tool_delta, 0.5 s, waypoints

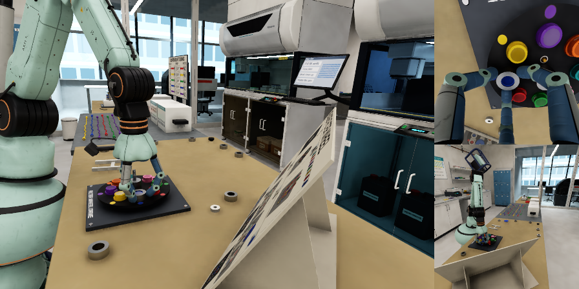R -179 282 553, 1 100 0, 18 0 98, 34, tips 0 -23 145, 23 12 145, -22 13 146. Base. Camera 328, 1 27 96, 100 -4 0

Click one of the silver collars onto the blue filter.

R486508465500500500513t500492501i506503501m495503501 B500500500
